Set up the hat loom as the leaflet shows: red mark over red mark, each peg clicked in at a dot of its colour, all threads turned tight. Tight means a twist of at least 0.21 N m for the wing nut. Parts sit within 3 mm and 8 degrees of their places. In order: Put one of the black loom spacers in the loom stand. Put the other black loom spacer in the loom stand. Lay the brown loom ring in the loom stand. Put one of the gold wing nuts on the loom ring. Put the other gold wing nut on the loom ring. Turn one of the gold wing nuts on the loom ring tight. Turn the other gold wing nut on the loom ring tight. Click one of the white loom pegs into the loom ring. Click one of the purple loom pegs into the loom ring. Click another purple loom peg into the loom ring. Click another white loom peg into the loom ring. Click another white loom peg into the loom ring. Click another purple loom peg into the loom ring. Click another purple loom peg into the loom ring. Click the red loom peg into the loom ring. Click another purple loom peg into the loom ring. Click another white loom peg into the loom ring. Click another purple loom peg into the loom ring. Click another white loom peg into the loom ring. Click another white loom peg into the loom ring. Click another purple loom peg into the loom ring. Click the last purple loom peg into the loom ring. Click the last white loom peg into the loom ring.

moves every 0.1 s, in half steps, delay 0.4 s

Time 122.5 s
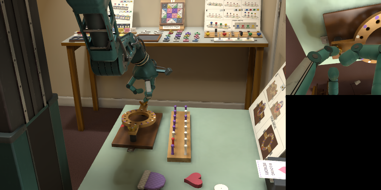C523 R497631536500600500423500436011t500498653i517510613m483510613e473568460

R469500526t500505498
R482500539t500505498
R499498546
R512500543t500502499
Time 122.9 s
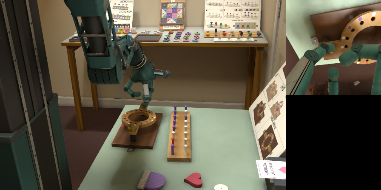C523 R493632533500600500423500436013t500495655i517510613m483510613e471569456

R529500529502498501500t500497501
R540502505t500496502
R534500485t500494503
R524500467t500494503
